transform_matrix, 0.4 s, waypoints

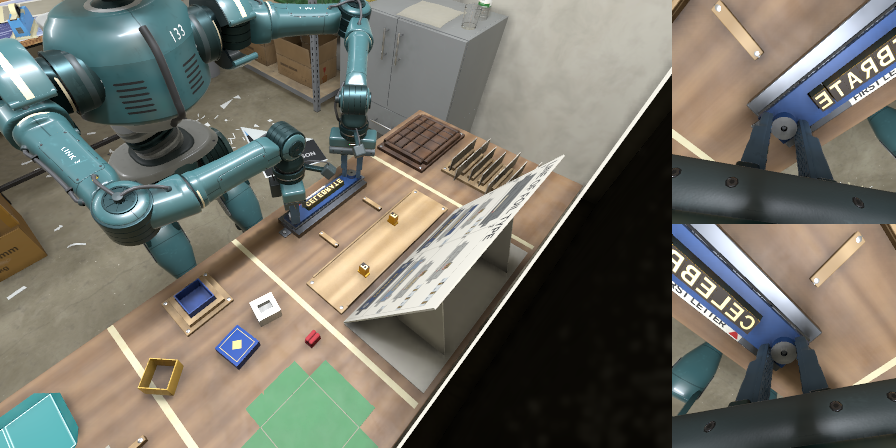R 388 86 894, 0 -1 -100, 84 -53 0, 25. L 388 290 894, 0 0 -100, -80 -60 0, 25. Base. Camera 855 -267 1534, -44 47 -76, 73 69 0
right matrix: 0.535 0.845 -0.004 0.388 0.845 -0.535 -0.007 0.086 -0.008 0.000 -1.000 0.894; gripper: 0.025
left matrix: 0.600 -0.800 0.000 0.388 -0.800 -0.600 -0.003 0.290 0.002 0.002 -1.000 0.894; gripper: 0.025
base: 0.000 0.000 0.000

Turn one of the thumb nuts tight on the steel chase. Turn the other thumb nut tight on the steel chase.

right matrix: 0.583 0.812 -0.005 0.387 0.812 -0.583 -0.006 0.086 -0.008 -0.001 -1.000 0.894; gripper: 0.000
left matrix: 0.377 -0.926 -0.001 0.388 -0.926 -0.377 -0.003 0.290 0.002 0.002 -1.000 0.895; gripper: 0.000
base: -0.001 0.000 0.000
